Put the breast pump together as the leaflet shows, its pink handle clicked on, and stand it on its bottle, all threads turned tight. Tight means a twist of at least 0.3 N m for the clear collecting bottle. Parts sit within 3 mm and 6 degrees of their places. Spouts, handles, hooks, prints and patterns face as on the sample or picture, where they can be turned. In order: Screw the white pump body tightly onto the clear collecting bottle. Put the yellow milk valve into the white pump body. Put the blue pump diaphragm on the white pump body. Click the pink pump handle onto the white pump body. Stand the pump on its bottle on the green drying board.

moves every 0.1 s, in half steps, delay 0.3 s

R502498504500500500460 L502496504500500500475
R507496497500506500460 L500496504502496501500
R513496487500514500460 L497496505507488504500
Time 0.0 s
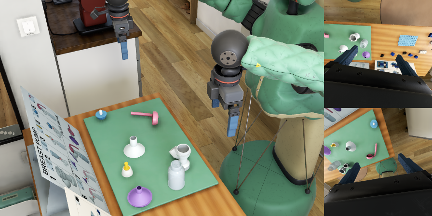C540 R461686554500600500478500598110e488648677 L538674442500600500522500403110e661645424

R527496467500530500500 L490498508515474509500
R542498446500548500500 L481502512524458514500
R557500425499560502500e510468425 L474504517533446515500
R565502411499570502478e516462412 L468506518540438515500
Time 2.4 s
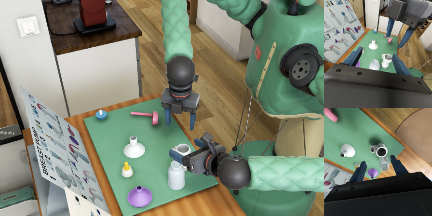C540 R512717483500600500594500466069e514627606 L513712454444533576582508557085e670687412

R507522497500520500500 L499528506507498497500e488540493
R508540495500530500500 L498550503e485536493
R507546492500532500500 L499560502e485532493
R505538496500526500500 L500550500500500500500e489524496
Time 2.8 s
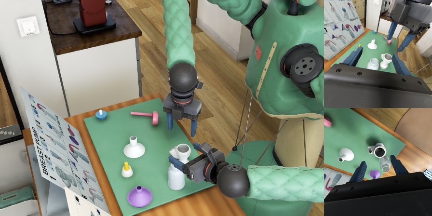C540 R513722481500600500589500455069e515627603 L512717454443528577580501560085e670696411

R503520499500516500500 L501526503e489514496
R502508504 L502512504
R502498504
hold
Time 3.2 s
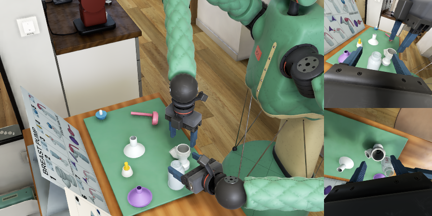C540 R514731480500600500579500438069e517628599 L512729454442528577580500560085e669701410

hold
R501496503500502500500
R501496503
L502494504
hold
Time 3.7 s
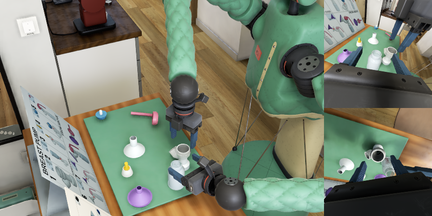C540 R514731480500600500578500437069e518628598 L512730455442528577580500560085e669701410

L502494504
hold
hold
R501502503 L498506508
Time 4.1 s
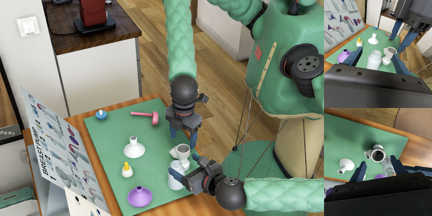C540 R514731480500600500577500436069e518628598 L512729455443528577580500560085e669701410

R502508501 L493516512
R503516502 L489530519
R502520504 L487538522
R502520504 L487540522
R502520504 L485540521
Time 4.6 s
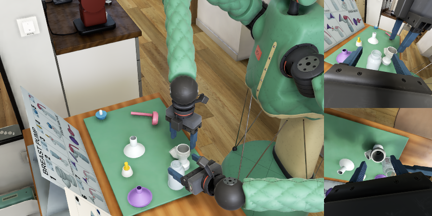C540 R514732480500600500577500436069e517629598 L511731456443528577580500560085e668702410

R503520502 L486540524
R503522502 L486540524
R502518501 L489532519
R501512503 L492522514
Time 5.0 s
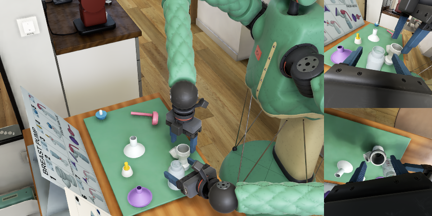C540 R514737480500600500577500436069e517631597 L508740460443528577580500560085e664704409

L497510510
hold
hold
R502496504497500501465 L502496501500500500460
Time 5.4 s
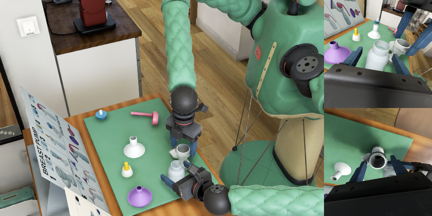C540 R514741480500600500577500436069e516632596 L505747463443528577580500560085e660707408

R501498503 L502496501500500500460
L501496503500500500465
hold
hold
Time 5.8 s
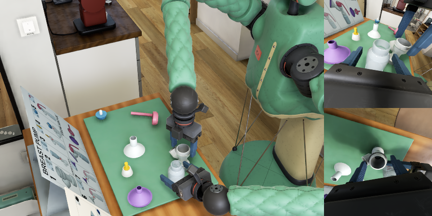C540 R514741480500600500577500436069e516632596 L505748464443528577580500560079e660707408

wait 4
R503496502
R502494504
R502494504
R502494504
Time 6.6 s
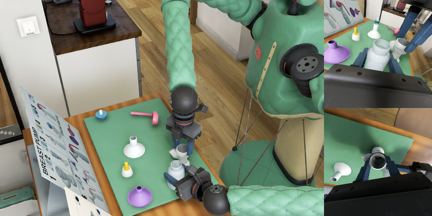C540 R514742480500600499577500436045e516632596 L505748464443528577580500560055e660707408

hold
hold
R501484503500498500500
R501468503500494500500
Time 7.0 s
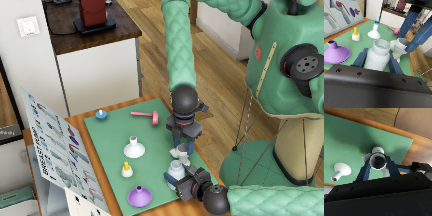C540 R514741480500600499577500436045e516632596 L505748464443528577580500560055e660707408

R502456501500472500500
R502450501500444500500e483522501
R499444497500416500500e473534502
R498436492502394501500e467544501
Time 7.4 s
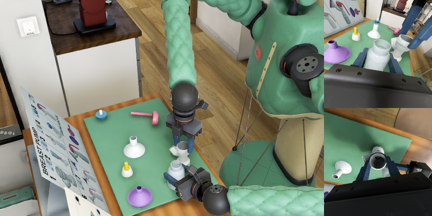C540 R514737480500600499579500439045e516631597 L505748464443528577580500560055e660707408

R497438489500386500500e465550496
R497444486500382500500e468552490
R496450484500380500500e474556482
R495458481500384500500e479556473
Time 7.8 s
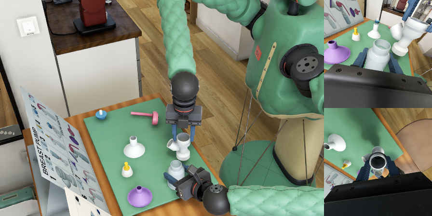C540 R514726479500600500600500499045e511634601 L505748464443528577580500560055e660708408

R493464480500384500500e484556469
R495468478500386500500e488554465
R495476478500388500500e492552463
R493480477500388500500
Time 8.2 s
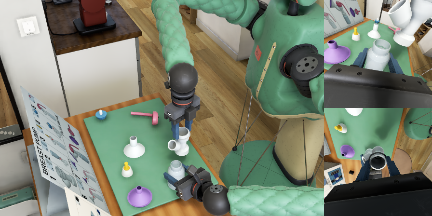C540 R512716475500600500566500575045e505643601 L505748464442528577580500560055e660708408

R493484477500390500500
R493488477502388501500
R495494478502390501500e505546456
R495498478500388500500e507544457
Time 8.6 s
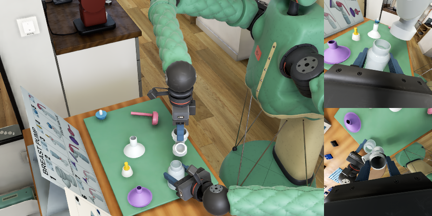C540 R511712469500600500491500600045e503652597 L505748464443528577580500560055e660708408

R493500480501390498500e508544460 L501498503499500502500
R493504480501388498500e509548459
R495506485500408500500
R498504492500440500500
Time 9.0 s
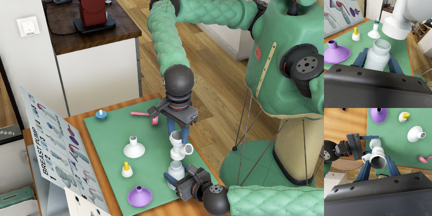C540 R509711464500600501422499563045e502659591 L505748464442528577580500560055e660707408

R500500496500462500500e503542472
R502500497500472500500e494578471 L501500503
R500502500500484500500e494574475
hold
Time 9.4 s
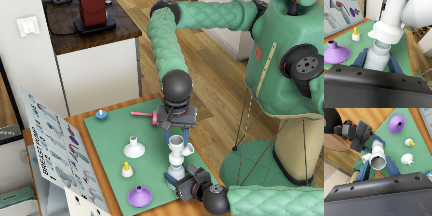C540 R508713461500600502401500510045e502666587 L505748464443528577580500560055e660708408

hold
hold
hold
hold
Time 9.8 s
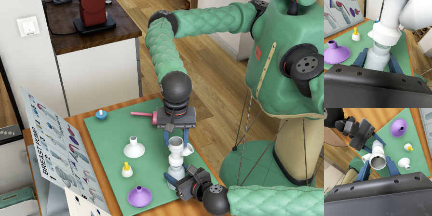C540 R507714460500600502400500500045e500676585 L505748464443528577580500560055e660707408

R501504503498500499500
R501510503
R501518503497500501500
R502520501
R502520501
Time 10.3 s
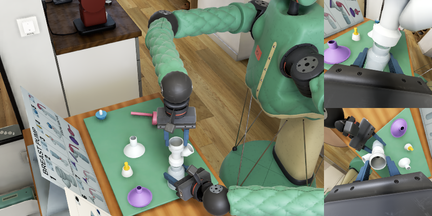C540 R507714460500600501400500501045e500676585 L505748464442528577580500560055e660707408

R502516504500502500500
R502510504500520500500
R501502503500544500500
R502502501501576498500
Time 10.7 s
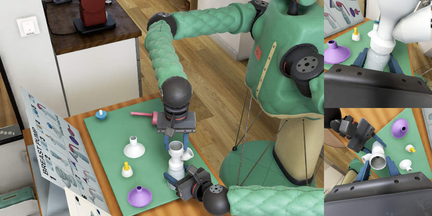C540 R507719460500600500400500501045e499678586 L505748464442528577580500560055e660707408

R503502502501600498500
R503502502501610498500
R503502502501612498500
R503502502499614497500
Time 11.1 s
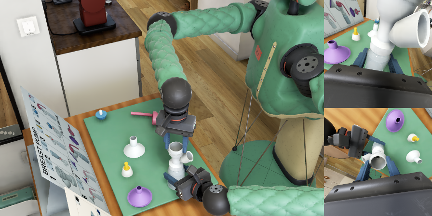C540 R507719460500600500408500540045e499678586 L505748464443528577580500560055e660707408

R503502502498614499500
R503502502498614499500
R502502501499612497500
R502502501499614497500
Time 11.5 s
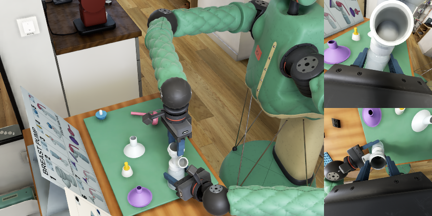C540 R507720460500600500465500594045e499675587 L505748464443528577580500560055e660707408

R503502502498616499500
R503502502498616499500
R502502501500618500500
R502502501500618500500e517480487
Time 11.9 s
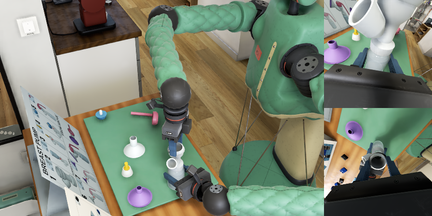C540 R507720460501600500544500590045e500672587 L505748464443528577580500560055e660708408

R502502501500620500500
R503502502500620500500
R502502501500620500500
R502502501500618500500
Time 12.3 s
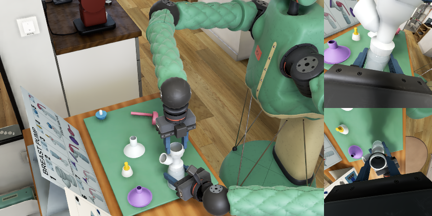C540 R507720460501600499596500527045e501667588 L505748464442528577580500560055e660708408

R502502501501618498500
R503502502501618498500
R503502502500618500500
R503502502498620499500e526474480
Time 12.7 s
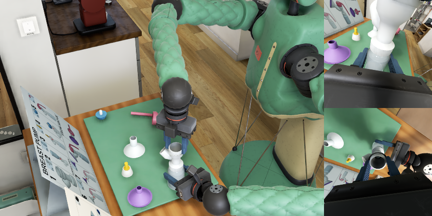C540 R507720460499600499583500445045e504661588 L505748464442528577580500560055e660708408

R502502501498616499500
R502502501498618499500
R502502501498618499500
R502500501500600500500
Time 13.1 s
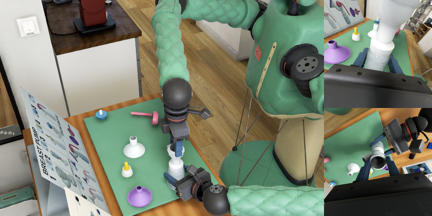C540 R507720460499600500514500401045e508654588 L505748464443528577580500560055e660708408

R502500501500572500500
R503500502500540500500
R502500504500518500500
hold
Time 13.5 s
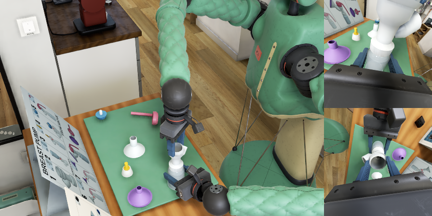C540 R507720460500600500443500418045e513647586 L505748464443528577580500560055e660708408

hold
R503496502 L501500503499500502512
R503490502500498500500
R502490501500480500500
R501492503500458500500
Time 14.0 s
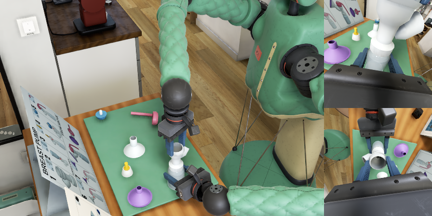C540 R507720460500600500433500426045e514645586 L505748464443528577580500560055e660708408

R502496504499426502500 L503494502500500500500
R502496504497402501500
R501496503500388500500
R501498503500386500500
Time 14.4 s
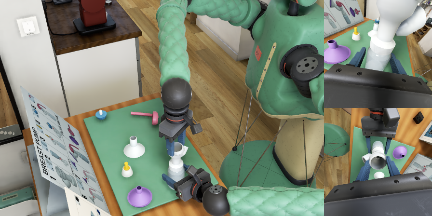C540 R507719460500600501445500417045e513646586 L505749464442527577580500560067e660708408

R502498501499384502500
R502496501499382502500
R503496502500386500500
R503496502500386500500e491542483
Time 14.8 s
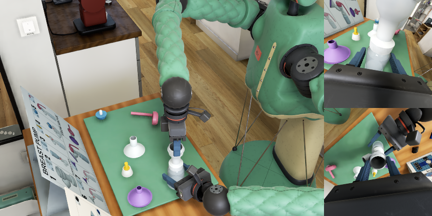C540 R507719460500600500517500401045e508653588 L505748464442527577580500560067e660708408

R503498502500386500500
R502496504499384502500
R502498504500386500500
R502498504500384500500
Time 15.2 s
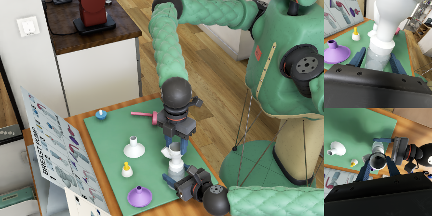C540 R507719460500600499585500447045e504660588 L505748464442527577580500560067e660708408

R503498502500384500500
R503496502500382500500
R502496504500386500500
R501496503497386501500
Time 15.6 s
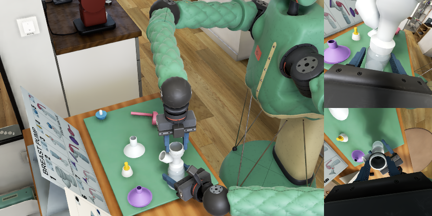C540 R508719460500600499596500527045e502666588 L505748464442527577580500560067e660707408

R501496503497384501500
R502498504500384500500
R502496504502382501500
R502498504499384502500
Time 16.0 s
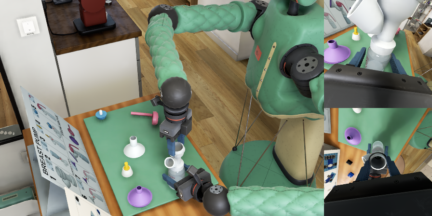C540 R508719460501600499544500590045e500672587 L505748464442527577580500560067e660707408

R502498501499384502500
R501498503500386500500
R502498504502384501500
R502500504500388500500
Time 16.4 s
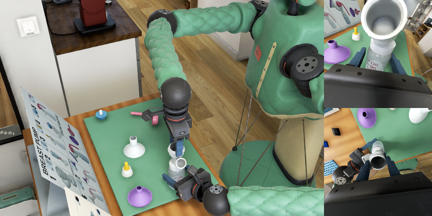C540 R508719460501600500462501593045e499676587 L505748464442527577580500560067e660707408

R501500503499410502500
R501498503499440502500 L501496503500500500477
R502498504500468500500
R502498504500492500500
